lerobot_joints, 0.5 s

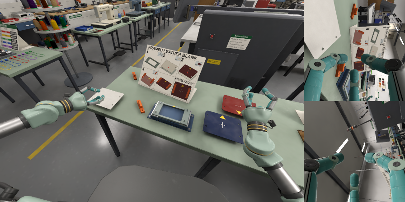R joints 13 42 -21 112 -49 -43 -21, 599 -354 1085, 92 -11 36, 31 79 -54, 46, tips 0 -31 147, 27 16 147, -27 16 147. L joints 6 78 -23 109 76 -7 -151, 543 393 993, 87 -40 -30, 44 34 83, 29, tips 0 23 147, 19 -11 147, -20 -11 147. Torso joints 391. Base. Camera 105 16 1430, 71 13 -69, 19 -98 0
{"right_j1.pos": 13.5, "right_j2.pos": 41.6, "right_j3.pos": -21.0, "right_j4.pos": 112.2, "right_j5.pos": -49.3, "right_j6.pos": -42.6, "right_j7.pos": -20.8, "right_grip.pos": 32, "right_thumb_x.pos": 0.0, "right_thumb_y.pos": -30.8, "right_thumb_z.pos": 146.8, "right_index_x.pos": 26.8, "right_index_y.pos": 15.6, "right_index_z.pos": 146.7, "right_middle_x.pos": -26.9, "right_middle_y.pos": 15.6, "right_middle_z.pos": 146.7, "left_j1.pos": 5.7, "left_j2.pos": 77.7, "left_j3.pos": -22.8, "left_j4.pos": 109.5, "left_j5.pos": 76.3, "left_j6.pos": -6.5, "left_j7.pos": -151.4, "left_grip.pos": 21, "left_thumb_x.pos": 0.0, "left_thumb_y.pos": 22.9, "left_thumb_z.pos": 146.8, "left_index_x.pos": 19.5, "left_index_y.pos": -11.4, "left_index_z.pos": 146.6, "left_middle_x.pos": -19.5, "left_middle_y.pos": -11.3, "left_middle_z.pos": 146.6, "t1.pos": 390.9, "forward.pos": 0.0, "left.pos": 0.0, "turn_left.pos": 0.0}

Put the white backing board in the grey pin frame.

{"right_j1.pos": 15.8, "right_j2.pos": 47.9, "right_j3.pos": -22.6, "right_j4.pos": 119.5, "right_j5.pos": -13.2, "right_j6.pos": -69.3, "right_j7.pos": -51.2, "right_grip.pos": 32, "right_thumb_x.pos": 0.0, "right_thumb_y.pos": -30.6, "right_thumb_z.pos": 146.7, "right_index_x.pos": 27.0, "right_index_y.pos": 15.1, "right_index_z.pos": 147.0, "right_middle_x.pos": -27.0, "right_middle_y.pos": 15.1, "right_middle_z.pos": 147.0, "left_j1.pos": 12.9, "left_j2.pos": 74.4, "left_j3.pos": -26.8, "left_j4.pos": 103.5, "left_j5.pos": 64.8, "left_j6.pos": -31.2, "left_j7.pos": -153.8, "left_grip.pos": 21, "left_thumb_x.pos": 0.0, "left_thumb_y.pos": 23.3, "left_thumb_z.pos": 146.1, "left_index_x.pos": 19.6, "left_index_y.pos": -11.9, "left_index_z.pos": 146.1, "left_middle_x.pos": -19.6, "left_middle_y.pos": -11.9, "left_middle_z.pos": 146.1, "t1.pos": 390.6, "forward.pos": -0.1, "left.pos": -0.2, "turn_left.pos": 0.0}
